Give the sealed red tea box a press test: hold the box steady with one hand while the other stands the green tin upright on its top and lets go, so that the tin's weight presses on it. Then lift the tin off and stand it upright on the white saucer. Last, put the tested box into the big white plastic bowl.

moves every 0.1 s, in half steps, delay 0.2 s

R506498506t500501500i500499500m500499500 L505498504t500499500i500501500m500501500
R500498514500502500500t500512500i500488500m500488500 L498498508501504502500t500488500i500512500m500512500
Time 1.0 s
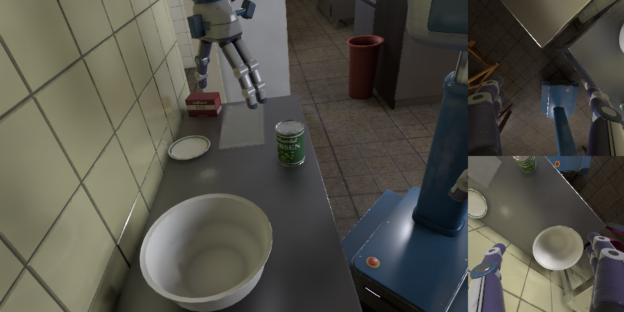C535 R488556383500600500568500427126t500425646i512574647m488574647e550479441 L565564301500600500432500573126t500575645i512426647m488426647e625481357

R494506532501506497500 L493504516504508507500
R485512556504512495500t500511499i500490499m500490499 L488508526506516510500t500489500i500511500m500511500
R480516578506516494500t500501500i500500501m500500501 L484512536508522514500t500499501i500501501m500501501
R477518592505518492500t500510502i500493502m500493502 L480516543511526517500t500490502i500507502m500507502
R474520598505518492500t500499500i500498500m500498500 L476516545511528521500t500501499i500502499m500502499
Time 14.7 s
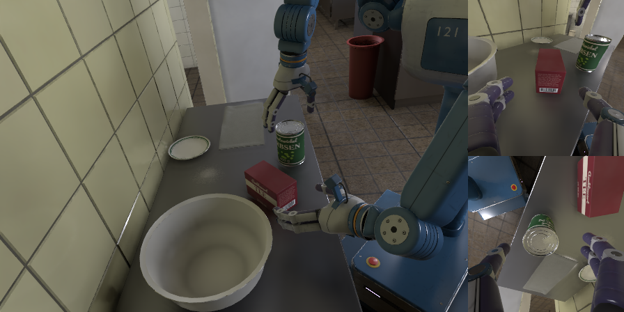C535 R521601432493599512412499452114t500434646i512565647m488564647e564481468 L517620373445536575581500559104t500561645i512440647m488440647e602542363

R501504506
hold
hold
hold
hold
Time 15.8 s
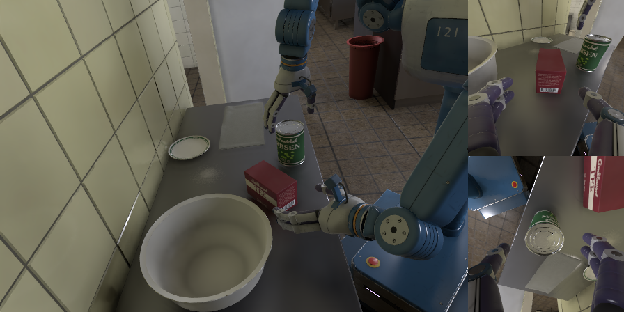C535 R521602434493599513412500453114t500434646i512565647m488564647e562481468 L517620373445536575581500559104t500561645i512440647m488440647e602541363

R498540508t500513500i500489500m500489500 L483514548t500486500i500512500m500512500
R496552512m500489500 L474522556i500512500m500512500
R494554513t500508500i500490500m500489500 L472522553i500512500m500512500
R498548513t500504500i500489500m500489500 L479520546i500512500m500512500
R499534510t500504500i500489500m500489500 L488512533t500497500i500512500m500512500
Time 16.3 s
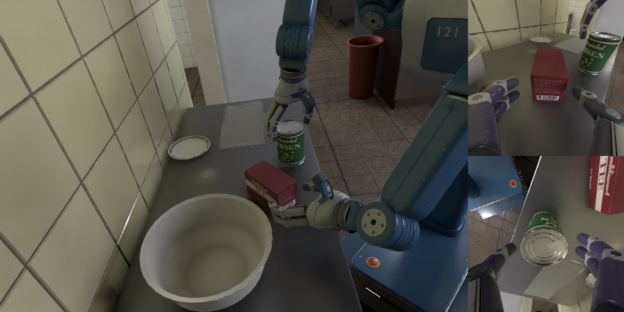C535 R520613435493599514412500453091t500446646i512555647m488553647e554486465 L511625383446537575581500559079t500548645i512452647m488452647e598547368

R501520509t500505500i500489500m500489500 L494506525t500495500i500510500m500510500
R501510509t500507500i500489500m500490500 L501502516t500492500i500505500m500505500
R500504507t500508500i500496500m500495500 L504496510t500491500i500503500m500503500
Rt500501500i500495500m500500499 Lt500499500
Ri500499499m500498499 L507494507501500502500t500498499i500505499m500505499
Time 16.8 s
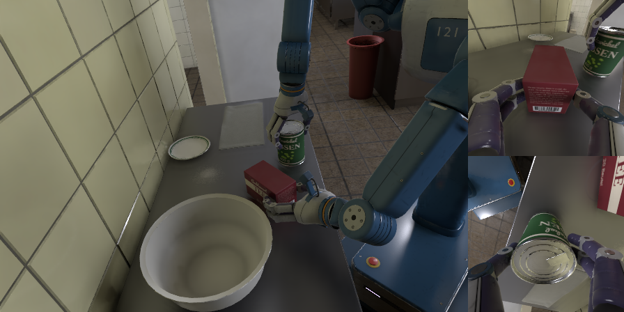C535 R520619436493599513412500453071t500452646i512540647m488540647e550490464 L508628387445536575581500559062t500543646i512464647m488464647e597551371

Rt500503500i500496499m500494499 Lt500495499i500508499m500508499
Rt500507500i500494499m500492499 Lt500492499
R503496508t500510499i500493499m500491499 Lt500490499i500508499m500508499
R503478508t500519498i500487498m500485498 L507494507
R500456504t500525497i500482497m500480497
R498430497
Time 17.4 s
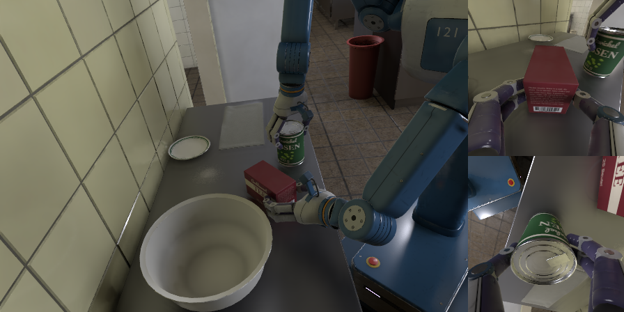C535 R520618436493599513412500453069t500453645i512539646m488539646e550489465 L508628387445536575581500559060t500543645i512466646m488466646e597551371

R494412487501502502500t500527496i500479496m500477496
R483410466i500479496
R473424444500502500500
R463448424
R457470411
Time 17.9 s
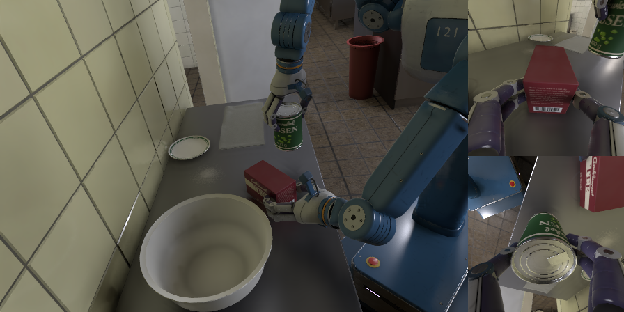C535 R517599430492599514411499454068t500453645i512538646m488538646e563482464 L508628387445536575581500559060t500543645i512466646m488466646e597551371

R457488411
R457496411498498501500
R465502425
R473506441498498501500
R484510463
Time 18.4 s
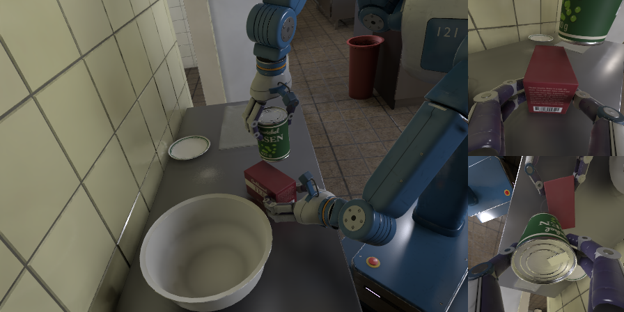C535 R504594406493599514411500454068t500453645i512538646m488538646e561491445 L508628387445536575581500559060t500543645i512466646m488466646e597551371

R492514479
hold
R501500502
hold
hold
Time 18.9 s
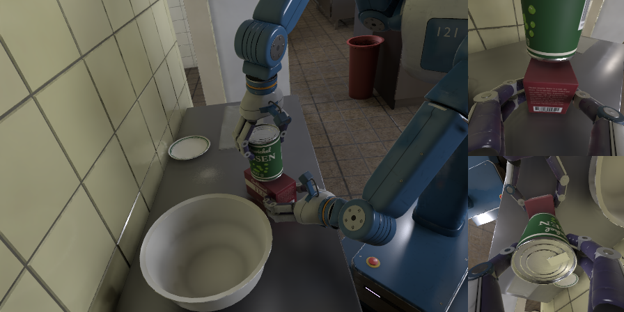C535 R500598397492599514412500453068t500453645i512538646m488538646e558496441 L508628387445536575581500559060t500543645i512466646m488466646e597551371

hold
hold
R506494501
hold
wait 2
R505496504
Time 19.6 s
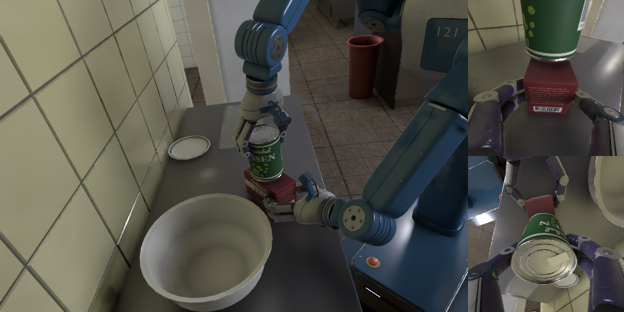C535 R500598397492599513412499453068t500453645i512538646m488538646e558495440 L508628387445536575581500559060t500543645i512466646m488466646e597551371

R506500506
R505504504
R504506502
R504506502
R505504504
R505502504
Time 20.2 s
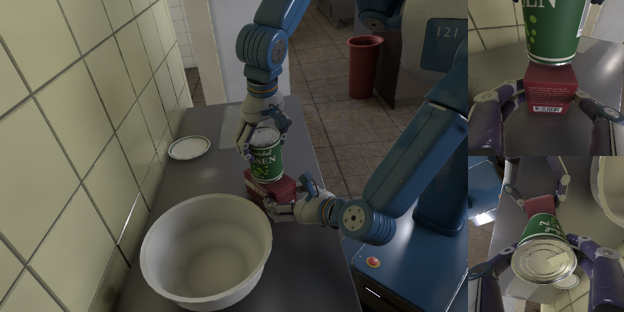C535 R501600398492599513412499453068t500453645i512538646m488538646e558496440 L508628387445536575581500559060t500543645i512466646m488466646e597551371

R504494502
R504494502
hold
hold
hold
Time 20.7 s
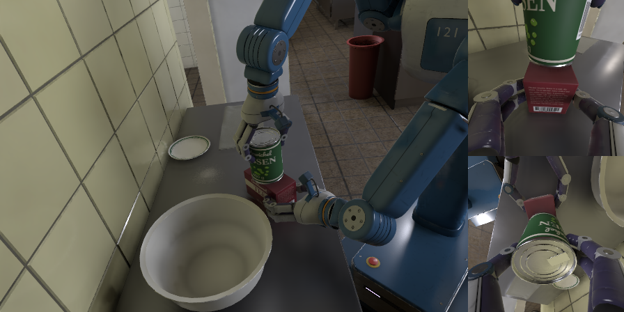C535 R501600398492599513412499453068t500453645i512538646m488538646e558496440 L508628387445536575581500559060t500543645i512466646m488466646e597551371

hold
R504498502t500516499i500488499m500487499
Rt500503500i500498500m500498500
Rt500498500i500502500m500502500
Rt500496500i500504500m500504500
Rt500493500i500511500m500511500
Rt500480499i500524499m500524499
Rt500488500i500520500m500520500
Rm500512500
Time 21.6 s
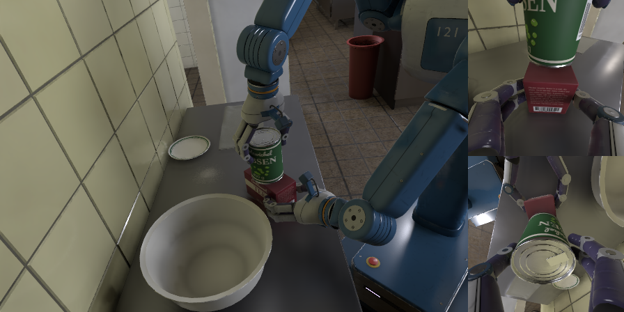C535 R501600398492599513412499453089t500444646i512549647m488550647e558496440 L508628387445536575581500559060t500543645i512466646m488466646e597551371

Ri500504500
hold
hold
hold
hold
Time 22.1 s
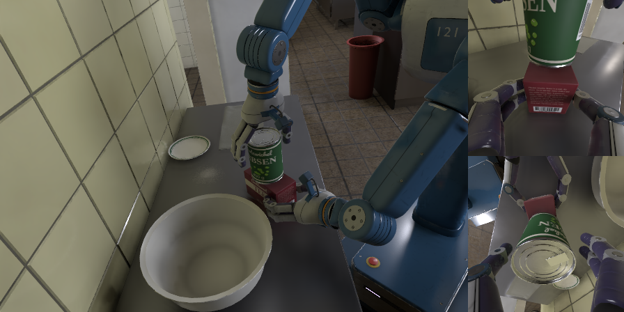C535 R501600398492599513412499453108t500437645i512562647m488562647e558496440 L508628387445536575581500559060t500543645i512466646m488466646e597551371

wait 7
Rt500510500i500491500m500491500
Rt500512500i500488500m500489500
Rt500511500i500488500m500489500
Rt500507500i500488500m500489500
Ri500488500m500489500
Rt500504500i500488500m500489500
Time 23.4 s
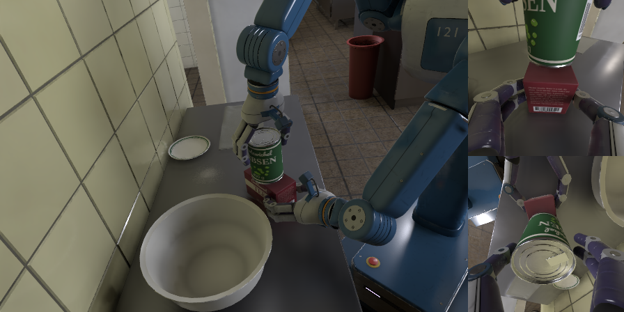C535 R501600398492599513412499453084t500449646i512549647m488550647e558496440 L508628387445536575581500559060t500543645i512466646m488466646e597551371

Rt500506500i500495500m500496500
Rt500508500i500496500m500495500
Rt500501500m500498500
Rt500510500i500489499m500490499
Rt500520498i500482497m500483497
Rt500525496i500479496m500481496
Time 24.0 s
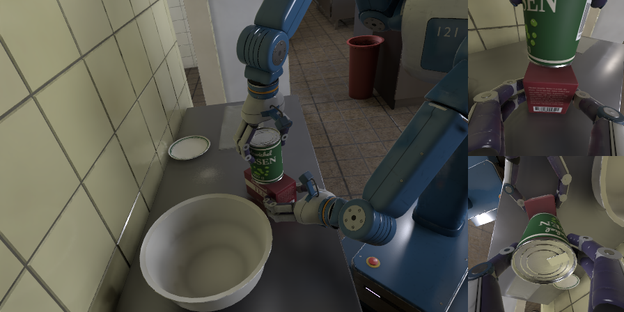C535 R501600398492599514412500453068t500453645i512538646m488538646e558496440 L508628387445536575581500559060t500543645i512466646m488466646e597551371

Rt500528496i500477496m500479496
hold
Rt500527496
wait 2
R500480504500496500500
R495462510500492500500
R477458528500488500500
R459464549500482500500
R444480565500480500500
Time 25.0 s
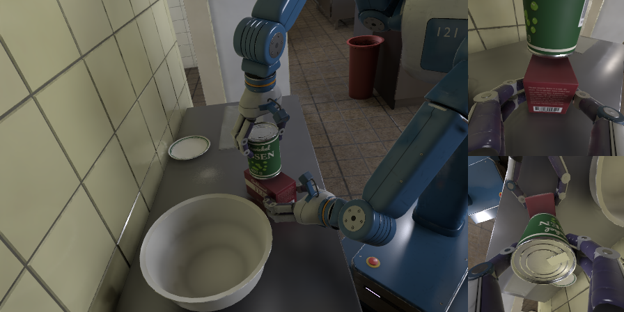C535 R498595400492599513415500448068t500453645i512538647m488538647e557494444 L508628387445536575581500559060t500543645i512466646m488466646e597551371

R436494572500480500500
R436504575501478502500
R436508575501478502500
R434510576501478502500
R435510578501478502500
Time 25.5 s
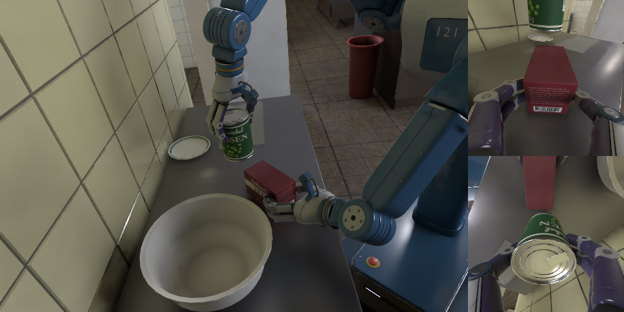C535 R481594418490599510427500432068t500453645i512538647m488538647e544495462 L508628387445536575581500559060t500543645i512466646m488466646e597551371

R433510579501476502500
R436510579501478502500
R436510579501478502500
R436510579503478501500
R439510580504478502500
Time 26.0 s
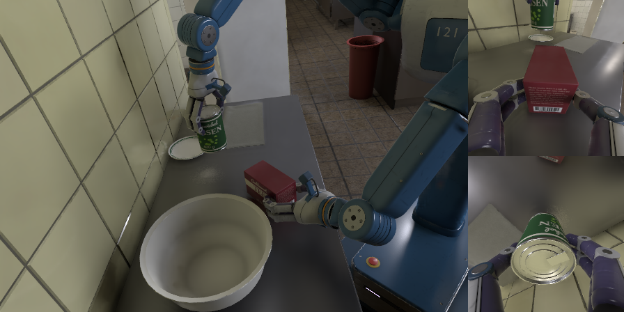C535 R463599438488599507444499417068t500453645i512538647m488538647e532503479 L508628387445536575581500559060t500543645i512466646m488466646e597551371

R441510579502478503500
R442514578501478502500
R446520573501480502500
R458528561501484502500
R472530546501486502500
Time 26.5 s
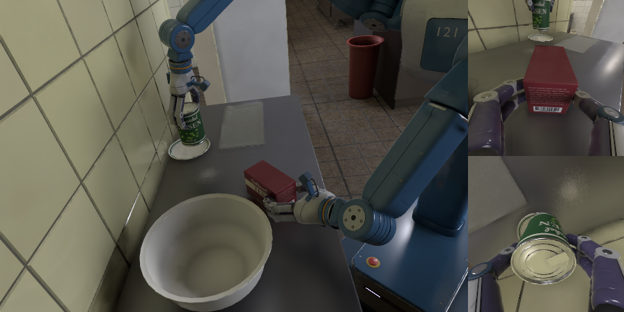C535 R445605457487599505462499407068t500453645i512538647m488538647e525515489 L508628387445536575581500559060t500543645i512466646m488466646e597551371

R490526525503490501500
R501522513503494501500
R507510507
hold
hold
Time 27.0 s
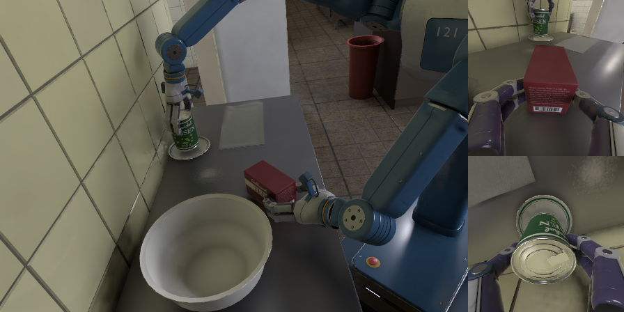C535 R440613463487599504471500404068t500453645i512538647m488538647e521521489 L508628387445536575581500559060t500543645i512466646m488466646e597551371

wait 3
R510494508
R512498509
R512502509
R510504508
R507504507
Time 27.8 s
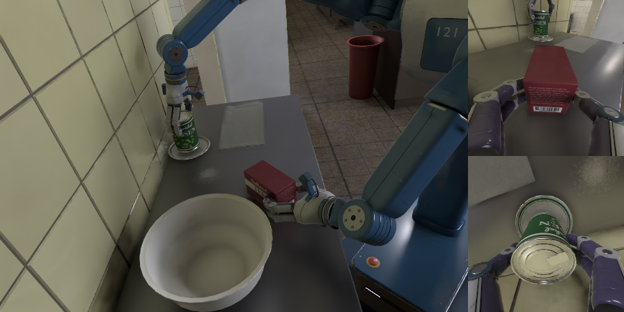C535 R441614463486599504471500404068t500453645i512537647m488538647e521521489 L508628387445536575581500559060t500543645i512466646m488466646e597551371

R507504507
R510502508
R510500508
R510500508
R510502508t500526496i500479495m500481497
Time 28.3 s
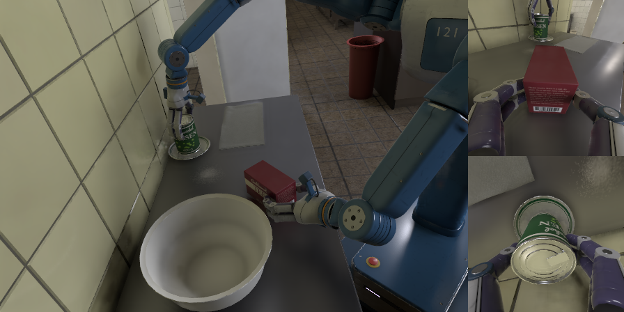C535 R441617463486599504471500404068t500453645i512537647m488538647e521522488 L508628387445536575581500559060t500543645i512466646m488466646e597551371

R507492507
hold
hold
hold
hold
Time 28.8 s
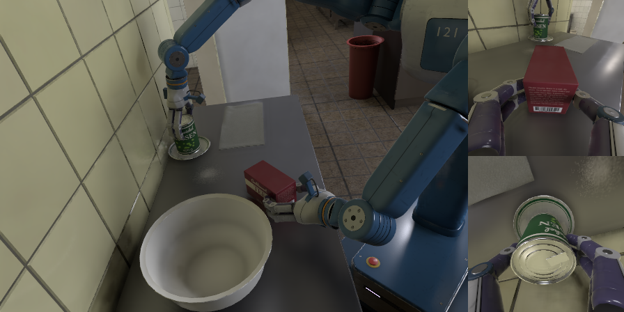C535 R441617463486599504471500404068t500453645i512537647m488538647e521522488 L508628387445536575581500559060t500543645i512466646m488466646e597551371

hold
R510494508t500514499i500488498m500489499 L509492506t500495500i500504499m500504499
R510492508t500501500i500499500m500499500 L509492504t500499500i500501500m500501500
Rt500498500i500502500m500502500 L509492504t500502500i500498500m500498500
R508490509t500496500i500504500m500504500 L509492504t500504500i500496500m500496500
R508488509t500492500i500513500m500513500 L509492504t500509500i500487500m500487500
R510488508t500478499i500525499m500524499 L509490504t500518500i500477500m500476500
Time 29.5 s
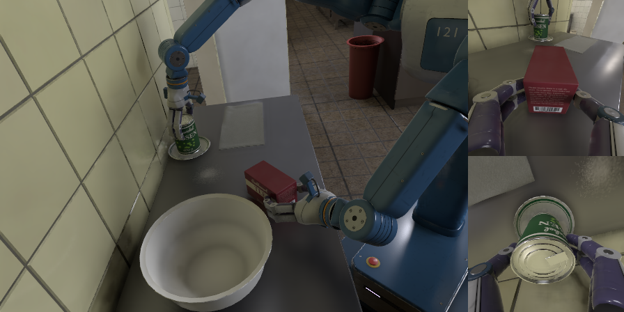C535 R441616463486599504471500404074t500449645i512540647m488541647e521522489 L508628387445536575581500559066t500546645i512463646m488463646e597550370

R511480507501502497500t500484500i500521500m500520500 L513488499t500514500i500480500m500480500
R513468506500504496500t500493500 L519482488t500507500
R524446497499508494500t500502500 L531474474
R538430486496512490500 L541468460t500499500i500499500m500499500
R554440466493516485500 L548466452t500499500
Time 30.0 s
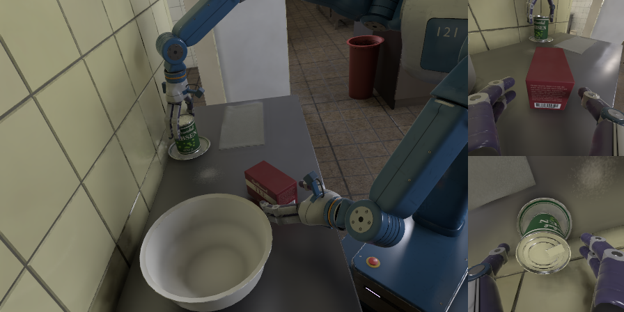C535 R443607461490599503467500405111t500435646i512563647m488563647e522519490 L513624381445536575581500559101t500560645i512442647m488442647e598546368

R566460450488518481500 L551468450
R571482440486520478500 L547478454
R573498436484522477500 L539488464
R572506434484522477500 L530494477
R572510434482524478500 L524496485500500500500
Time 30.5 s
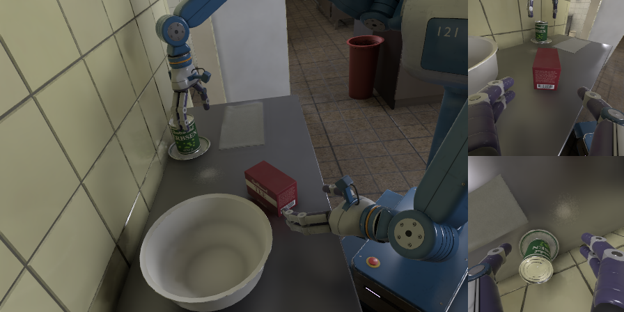C535 R459600446506600493453497412110t500436645i512563647m488563647e526511487 L523619369445536575581500559100t500559645i512442647m488442647e604538360

R570514435482524478500 L513498494
R570514435482522478500
R569514434484522477500
R568514435483524476500
R570516435481524477500
